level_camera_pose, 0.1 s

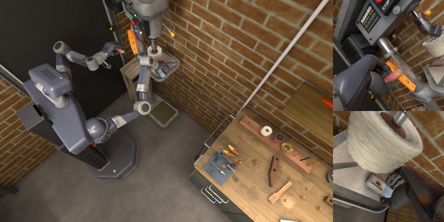R -60 1173 900, 0 100 -3, 77 2 64, 44, tips 15 18 124, 21 76 125, 4 76 126, -12 76 122, -28 79 109. L -352 1034 986, 39 71 59, -40 71 -59, 18, tips 16 -30 124, 21 -63 125, 4 -63 125, -13 -60 121, -28 -60 110. Base. Camera 1295, -1 90 43, 100 1 0
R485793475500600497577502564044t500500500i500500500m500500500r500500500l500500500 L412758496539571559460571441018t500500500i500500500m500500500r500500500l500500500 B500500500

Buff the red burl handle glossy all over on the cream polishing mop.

R485787471 L412758496539571559460571441003t501468487i499518493m500508497r501504499
